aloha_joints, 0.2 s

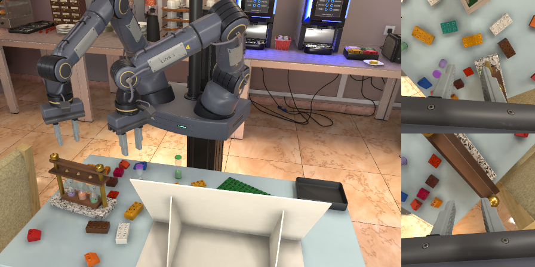R joints -32 52 -35 75 8 62 122, 564 -119 231, 0 0 -100, 88 -47 0, 38. L joints -3 45 22 84 -38 67 -66, 521 91 240, -1 0 -100, 96 -27 -1, 38. Torso joints 525. Base. Camera 1158 632 742, -78 -39 -48, -46 89 3
[-0.053, 0.779, 0.387, 1.460, -0.655, 1.172, -1.160, 0.34, -0.563, 0.909, -0.615, 1.300, 0.141, 1.089, 2.134, 0.35, 0.525, 0.000, 0.000, 0.000]

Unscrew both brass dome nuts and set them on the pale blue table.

[-0.103, 0.938, 0.451, 1.290, -0.730, 1.237, -1.498, 0.34, -0.524, 0.959, -0.672, 1.240, 0.209, 1.104, 2.330, 0.35, 0.525, 0.000, 0.000, 0.000]
